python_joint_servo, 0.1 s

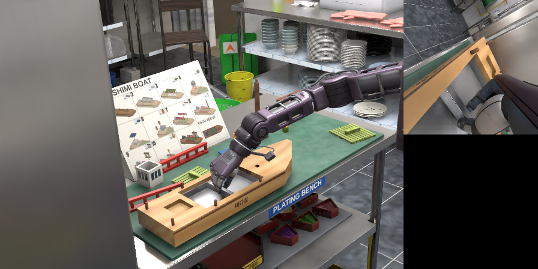R joints 72 -5 -94 60 68 -37 -19, 544 210 879, 32 -2 -95, 12 99 2, 2, tips 14 28 104, 14 47 106, 5 38 52, -9 36 47, -18 35 43. Torso joints 694. Base. Camera -329 1242 1673, 61 -67 -42, -76 -64 -7
arm.servo_j([1.249, -0.082, -1.636, 1.045, 1.189, -0.651, -0.331])
arm.gripper.move(0.002)
arm.move_thumb(0.014, 0.028, 0.104)
arm.move_index(0.014, 0.047, 0.106)
arm.move_middle(0.005, 0.038, 0.052)
arm.move_ring(-0.009, 0.036, 0.047)
arm.move_little(-0.018, 0.035, 0.043)
torso.move(0.694)
base.move(0.000, 0.000, 0.000)

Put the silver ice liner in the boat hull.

arm.servo_j([1.244, -0.084, -1.637, 1.040, 1.188, -0.647, -0.335])
arm.gripper.move(0.000)
arm.move_thumb(0.015, 0.045, 0.098)
arm.move_index(0.017, 0.028, 0.098)
